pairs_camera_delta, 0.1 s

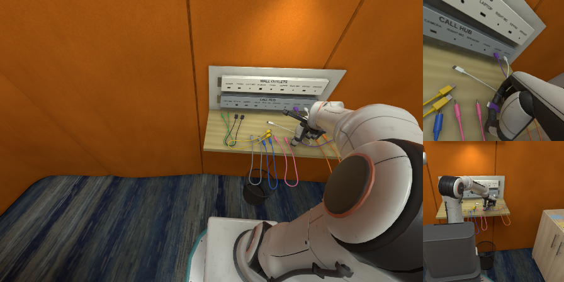R 425 -1 719, -3 65 76, 64 -57 51, 5, tips 25 48 154, 25 83 157, 9 64 89, -14 61 79, -31 59 72. Base. Camera 1418, 0 -67 -74

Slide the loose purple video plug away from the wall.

position x=-1 y=+4 z=-1 rotation rx=+0.0 ry=-0.3 rz=-0.4 grip=-5 thumb thumb_x=+1 thumb_y=+8 thumb_z=-3 index index_x=+2 index_y=-9 index_z=-5 middle middle_x=+0 middle_y=+0 middle_z=+0 ring ring_x=+0 ring_y=+0 ring_z=+0 little little_x=+1 little_y=+0 little_z=+0 | base forward=+0 left=+0 turn_left=+0.0
